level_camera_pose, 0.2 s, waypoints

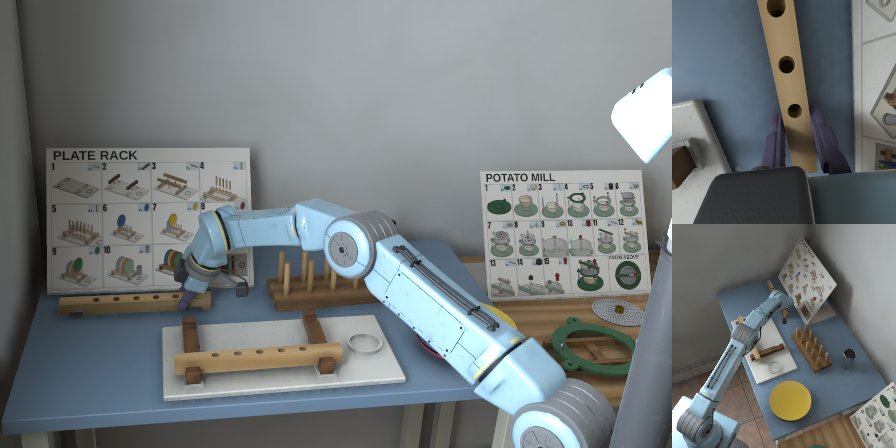R -256 766 1311, -41 90 14, -20 -24 95, 25. Camera 1638, 3 40 92, 100 -6 0
R436692578459590514480476595025

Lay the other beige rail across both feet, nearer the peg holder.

R436692578459590514480476595000
